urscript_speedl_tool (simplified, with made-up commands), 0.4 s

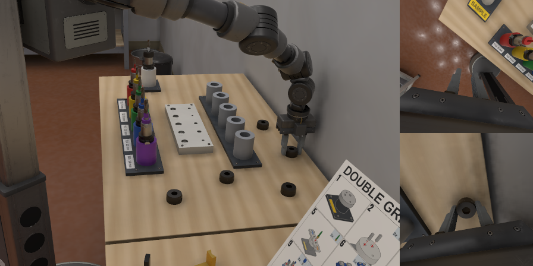R 333 722 1257, 0 100 0, 99 0 17, 41. L -396 476 1635, 0 100 0, 58 0 -81, 25. Base. Camera 738, 3 47 88, 100 -6 0

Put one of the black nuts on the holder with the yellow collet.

right: speedl(in_tool([0.012, -0.020, -0.049, 0.01, 0.01, -0.14]), a=5)
right: rq_move(252)
left: speedl(in_tool([0.000, 0.000, 0.000, 0.00, 0.00, 0.00]), a=5)
left: rq_move(197)
set_base([0.000, 0.000, 0.000])
